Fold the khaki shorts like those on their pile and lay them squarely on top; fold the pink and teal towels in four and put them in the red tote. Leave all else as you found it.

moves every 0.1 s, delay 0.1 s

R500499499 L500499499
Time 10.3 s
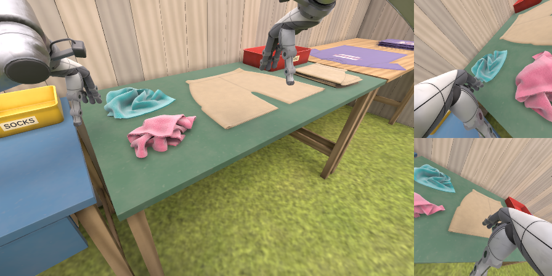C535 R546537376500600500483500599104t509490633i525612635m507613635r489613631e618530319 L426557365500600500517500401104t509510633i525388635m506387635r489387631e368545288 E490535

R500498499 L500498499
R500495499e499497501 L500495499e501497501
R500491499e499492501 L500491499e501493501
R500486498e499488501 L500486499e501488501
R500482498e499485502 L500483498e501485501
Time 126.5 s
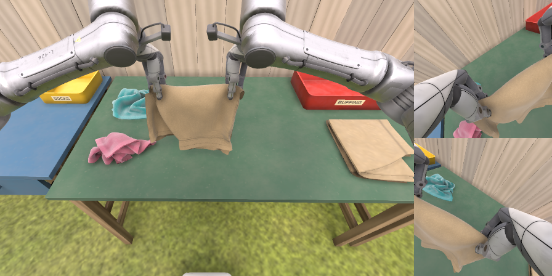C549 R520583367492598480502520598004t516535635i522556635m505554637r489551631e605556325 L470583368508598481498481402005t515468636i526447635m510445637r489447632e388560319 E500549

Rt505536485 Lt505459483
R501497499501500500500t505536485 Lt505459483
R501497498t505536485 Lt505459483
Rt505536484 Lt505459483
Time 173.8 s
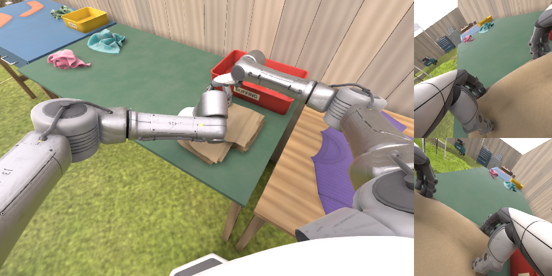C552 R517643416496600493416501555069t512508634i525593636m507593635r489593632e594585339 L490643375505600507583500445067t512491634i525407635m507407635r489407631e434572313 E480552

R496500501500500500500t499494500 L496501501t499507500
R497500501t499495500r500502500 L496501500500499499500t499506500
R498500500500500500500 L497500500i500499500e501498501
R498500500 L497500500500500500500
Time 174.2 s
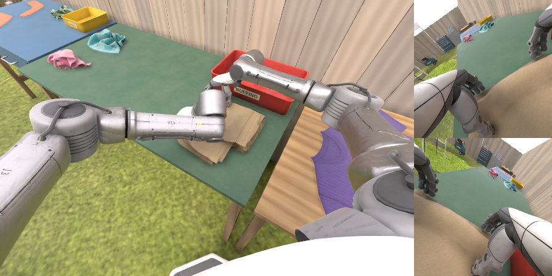C552 R515644417497600493416501555082t510501634i525599636m507599635r489600632e593585339 L489644376506600506584498446081t511498634i525401635m507401635r489400631e434571313 E480552

R498500501 L497500500t500502500
R498499501500500500500 L497500500500500500500
Rt500501500
R499500499 Lt500499500
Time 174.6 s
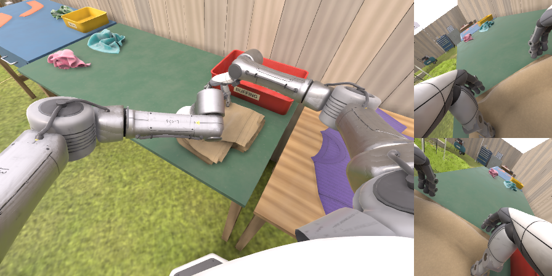C552 R515643418497600492416502555084t510499634i525599636m507599635r489600632e592584340 L488644377506600506584498446084t510501634i525401635m507401635r489400631e433571313 E480552

Rt500503500
Lt500498500
R499498499t501504500 L499498499t500497500
R499492499 L499493499
R498485500t501504500 L499485500
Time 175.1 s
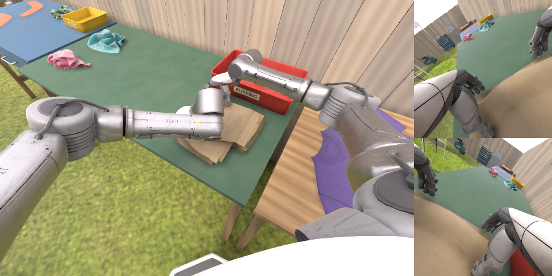C552 R514643418497600492416502555081t511502634i525599636m507599635r489600632e592584340 L488643376506600506584498446082t511499634i525401635m507401635r489400631e433570313 E480552

R497477500501499501500 L498477500501501501500t500498500
R497471499t500500501 L497471499501501502500t500499500
R498468499501501500500t500499500 L496469500500503502500e495481503
R498468498501503500500 L495471500500505501500e493481503
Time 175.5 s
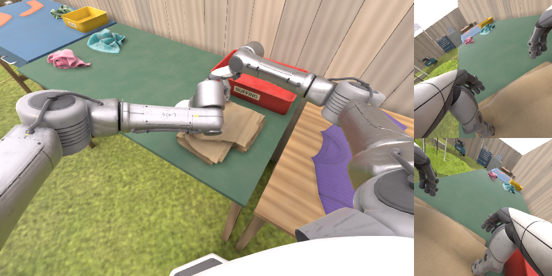C552 R514634418496600493416500554080t511503634i525599636m507599635r489600632e594580341 L487633377504600507583500445080t511497634i525401635m507401635r489400631e430564314 E480552

R498469497501504500500t500499500 L493473500500508501500t500501500e487481501
R496470495501505500500 L489474499499509501500e482482499
R496471493501505499500 L487475498499510501500e480482498
R495471491500505499500 L485475496499510500500e478483497
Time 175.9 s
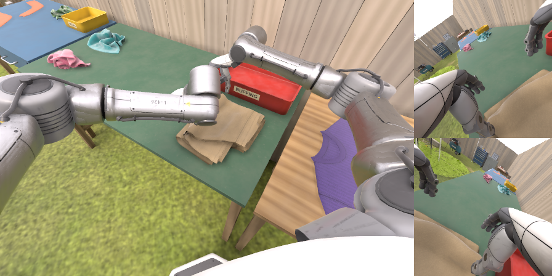C552 R513621417496600495420500560081t511502634i525599636m507599635r489600632e596575341 L484622377504600506576501435081t511498634i525401635m507401635r489400631e423556314 E480552

R494472489500505499500 L482476494499510500500e475484495
R493473488501505500500 L480476493500510501500e473484493
R492473486501505500500 L478477492500510501500e471484491
R491474485500505499500e499498501 L476478491499509501500e470484489
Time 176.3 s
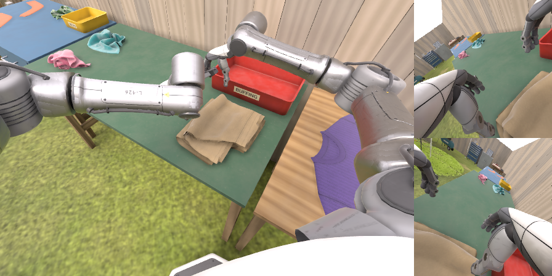C552 R511610413496600496425500566081t511502634i525599636m507599635r489600632e598571342 L476613375503600505566502425081t511498634i525401635m507401635r489400631e411549311 E480551

R490475483500505499500e499490503 L473479490499509501500e468485487
R489476482500505499500e498491503 L470479488499510501500e466485484
R489476479501505499500e498491503 L468481486499510500500e465486480
R488477478501505499500e496492504 L466482486499510500500
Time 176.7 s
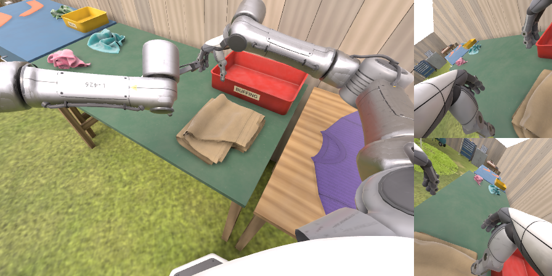C552 R507600406497600497430500571081t511502634i525599636m507599635r489600632e599567342 L465604371502600503554502416081t511498634i525401635m507401635r489400631e396542304 E480552

R487479477500505499500 L464483485499510501500
R486480475500505499500 L462484484499510501500
R486481474500505499500 L459485483499509501500
R485483472500505499500 L457487481499509501500e462490464
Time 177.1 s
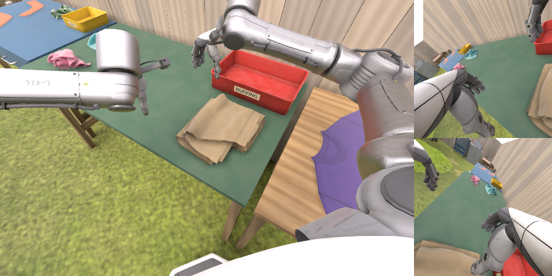C552 R501591397498600498436500577081t511502634i525599636m507599635r489600632e597564344 L449597365502600502541501409081t511498634i525401635m507401635r489400631e380537292 E480552

R484484470501505500500 L455488480499510501500e462488459
R483485468501505500500 L453490479499510500500e465490456
R483487467500505499500 L450492478499509500500e466493452
R483489468500505499500 L450493478499509501500e470493451
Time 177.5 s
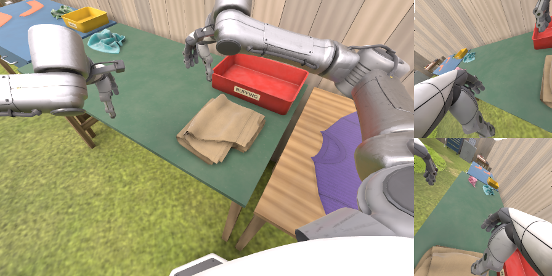C552 R494584383499600500443499582081t511502634i525599636m507599635r489600632e593563347 L427593357501600501526500403081t511498634i525401635m507401635r489400631e364533274 E480552

R484492470500504499500 L454495480500509501500e475493453
R487493474500504499500 L461497482500507501500
R490495480 L470498486499505500500
R494497486500502499500 L480499491499503500500
